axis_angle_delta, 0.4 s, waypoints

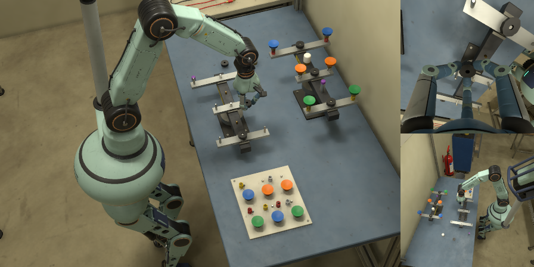R 424 29 165, 1 -1 -100, -100 10 -1, 25, tips 0 -20 145, 18 10 146, -19 10 146. Base. Camera 95 -1209 1597, 7 62 -78, 97 -23 -9

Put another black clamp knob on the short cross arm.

position: -4.7 5.9 -1.5; rotation: 0.04 0.06 1.00 8.0; gripper: 1.0; thumb: 0.0 1.9 -0.9; index: -2.7 -1.4 -1.6; middle: 2.7 -1.3 -1.6
base: 0.0 0.0 0.0
